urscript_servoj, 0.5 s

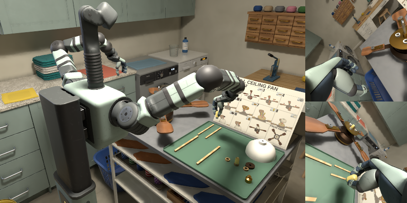R joints 139 41 20 84 11 -48 -87, 549 -281 176, 0 -1 -100, 45 89 -1, 11, tips 13 27 104, 20 50 105, 5 51 105, -8 36 47. L joints 170 62 44 123 79 -9 -28, 426 330 282, 0 0 -100, -99 -17 0, 48, tips 13 -9 104, 17 -70 106, 4 -70 105, -10 -71 103. Torso joints 725. Base. Camera -389 -785 712, 63 65 -42, 71 -70 -1
servoj([2.4226, 0.7117, 0.3410, 1.4737, 0.1874, -0.8303, -1.5267]) # right
rq_move(221) # right
set_thumb([0.013, 0.027, 0.104]) # right
set_index([0.020, 0.050, 0.105]) # right
set_middle([0.005, 0.051, 0.105]) # right
set_ring([-0.008, 0.036, 0.047]) # right
servoj([2.9689, 1.0782, 0.7614, 2.1441, 1.3744, -0.1537, -0.4944]) # left
rq_move(103) # left
set_thumb([0.013, -0.009, 0.104]) # left
set_index([0.017, -0.070, 0.106]) # left
set_middle([0.004, -0.070, 0.105]) # left
set_ring([-0.010, -0.071, 0.103]) # left
set_torso([0.725])
set_base([0.000, 0.000, 0.0000])

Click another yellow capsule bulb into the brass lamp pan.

servoj([2.2710, 0.4523, 0.5429, 1.2150, 0.1614, -0.9113, -1.3305]) # right
rq_move(255) # right
set_thumb([0.014, 0.039, 0.100]) # right
set_index([0.018, 0.043, 0.103]) # right
set_middle([0.005, 0.046, 0.103]) # right
servoj([2.9709, 1.0795, 0.7618, 2.1456, 1.3757, -0.1546, -0.4940]) # left
set_index([0.018, -0.070, 0.105]) # left
set_middle([0.003, -0.070, 0.106]) # left
